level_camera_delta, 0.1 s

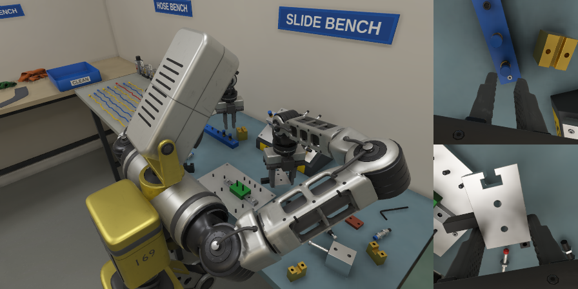R 166 567 626, 1 100 0, 99 0 11, 49. L 20 563 987, 0 100 0, 99 0 17, 22. Base. Camera 659, -3 55 83, 100 6 0

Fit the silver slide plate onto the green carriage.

R438487512500464501490 L500500500500500500500 B500500500
